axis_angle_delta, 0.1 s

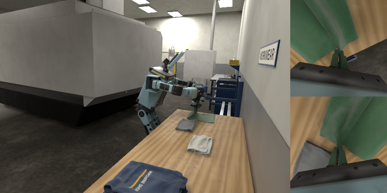R 496 -148 887, -1 0 -100, 70 71 0, 5. L 496 120 888, 1 0 -100, -70 71 0, 4. Base. Camera 756 -2111 1449, -39 90 -20, 92 40 2

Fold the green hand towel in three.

right position: 1.7 -0.2 -1.9; rotation: -0.94 -0.26 -0.23 0.6; gripper: 0.0
left position: 1.6 0.2 -1.8; rotation: 0.92 -0.33 -0.24 0.6; gripper: 0.0
base: 0.0 0.0 0.0
